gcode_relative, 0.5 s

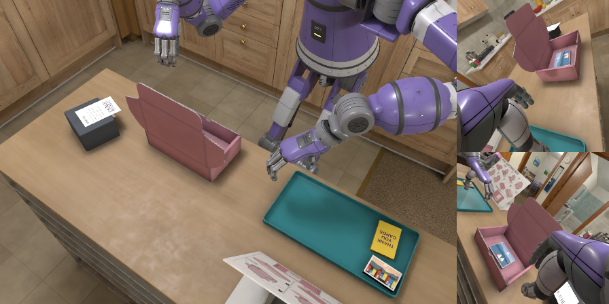R 437 -220 213, 9 6 -99, 79 61 11, 36, tips 15 21 124, 21 73 125, 4 72 125, -13 73 121. L 446 223 114, 0 0 -100, -77 64 0, 78, tips 15 0 124, 21 -93 125, 4 -93 125, -13 -94 122. Base. Camera 945 483 864, -45 -43 -79, -69 72 0

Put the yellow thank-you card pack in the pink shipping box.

T2 G91 G1 X-23.8 Y113.2 Z-1.9 A-0.2 B0.0 C-14.3 S78.3
